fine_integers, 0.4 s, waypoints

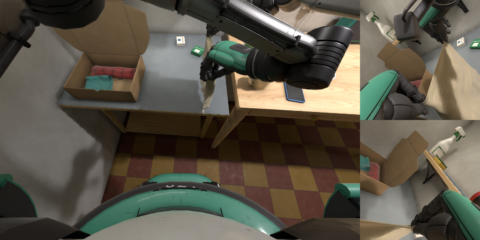R 618 -108 255, 31 26 -91, 46 80 38, 0, tips 13 45 125, 22 50 126, 4 51 127, -13 47 122, -28 49 110. L 416 -93 257, 18 28 -94, -81 -51 -30, 0, tips 15 -43 126, 23 -53 126, 6 -47 125, -13 -47 122, -27 -49 110. Base. Head 0 55. Camera 129 0 542, 45 0 -89, 0 -100 0
61781,-10752,25520,7839,27520,4996,0,1344,4502,12482,2161,5049,12573,398,5100,12693,-1289,4692,12171,-2774,4881,10954,41590,-9256,25704,-24681,13270,-353,0,1545,-4259,12560,2250,-5278,12641,551,-4698,12541,-1271,-4663,12183,-2709,-4906,10960,0,0,0,12,9592

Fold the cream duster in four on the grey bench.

61874,-8710,23123,8239,27427,5053,4,1817,7549,11053,1947,3211,11750,491,3964,12110,-1289,4686,12171,-2767,4877,10954,41616,-7249,23317,-24682,13292,-359,0,1841,-7612,11014,1871,-3126,11697,441,-3919,12082,-1270,-4658,12184,-2702,-4903,10960,-9,1,0,12,9588
